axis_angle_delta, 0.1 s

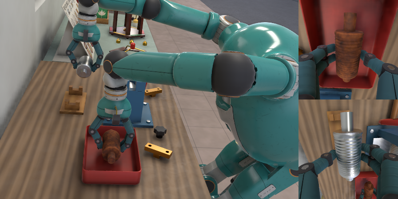R 634 -52 156, 1 0 -100, -100 0 -1, 43, tips 0 -30 145, 12 30 147, -12 30 147. L 537 264 52, -1 3 -100, 100 0 -1, 43, tips 0 30 145, 12 -30 147, -12 -30 147. Base. Camera 580 1059 590, -15 -89 -44, -99 10 12

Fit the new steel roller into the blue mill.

right position: -4.8 1.4 4.9; rotation: 0.37 0.88 0.29 0.1; gripper: 2.8; thumb: 0.0 3.2 -1.3; index: 0.0 -2.6 -0.8; middle: 0.0 -2.6 -0.8
left position: -0.2 -0.1 -0.9; rotation: -0.32 -0.94 0.12 0.3; gripper: 2.8; thumb: 0.0 -3.2 -1.3; index: 0.0 2.7 -0.9; middle: 0.0 2.7 -0.9
base: 0.0 0.0 0.0
